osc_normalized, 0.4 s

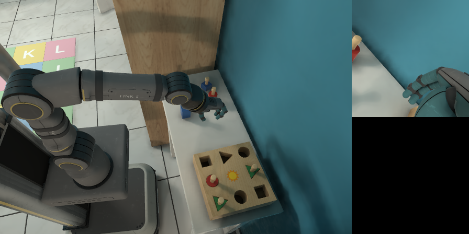R 485 61 134, 1 0 -100, 99 17 1, 31, tips 12 18 104, 20 61 106, 6 61 105. Base. Camera 355 -315 725, 3 55 -84, 100 -10 -3

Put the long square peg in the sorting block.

[-0.279, 0.432, -0.091, -0.004, -0.007, -0.033, 0.22, 0.000, 0.000, 0.000, 0.000, 0.000, 0.000, 0.000, 0.000, 0.000, 0.000, 0.000, 0.000]
